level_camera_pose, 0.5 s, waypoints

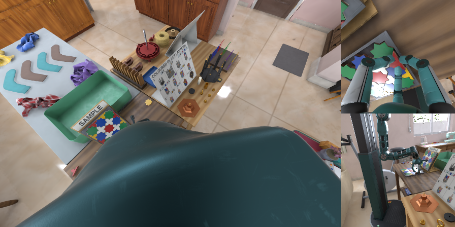R -205 784 186, 0 100 0, 99 0 -12, 15, tips 0 -18 151, 10 6 152, -16 9 151. Base. Camera 820, 0 91 41, 100 0 0
R449696296500600500599500488015t500500500i500500500m500500500 B500500500

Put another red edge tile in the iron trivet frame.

R449696296500600500599500489022t500496500i502501500m498501500
